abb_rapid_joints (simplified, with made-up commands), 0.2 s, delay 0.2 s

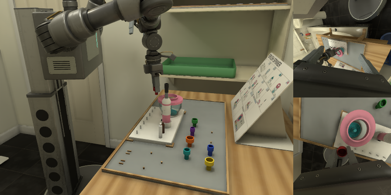R joints 111 16 -109 125 -68 4 3, 431 -111 130, 9 2 -100, 25 -97 1, 29. L joints 160 -17 146 140 71 34 157, 340 136 331, -6 -59 -80, 51 67 -53, 110. Torso joints 689. Base. Camera 420 -1072 440, -3 94 -35, 100 3 -2
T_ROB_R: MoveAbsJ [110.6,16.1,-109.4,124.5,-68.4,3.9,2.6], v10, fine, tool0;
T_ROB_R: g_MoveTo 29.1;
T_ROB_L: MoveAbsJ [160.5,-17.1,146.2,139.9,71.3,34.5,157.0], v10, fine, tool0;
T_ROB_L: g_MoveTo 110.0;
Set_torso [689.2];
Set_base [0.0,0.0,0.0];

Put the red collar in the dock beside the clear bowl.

T_ROB_R: MoveAbsJ [106.0,12.9,-112.1,124.0,-66.6,-2.0,4.5], v100, fine, tool0;
T_ROB_R: g_MoveTo 22.2;
T_ROB_L: MoveAbsJ [160.5,-17.0,146.2,140.0,71.3,34.5,156.8], v10, fine, tool0;
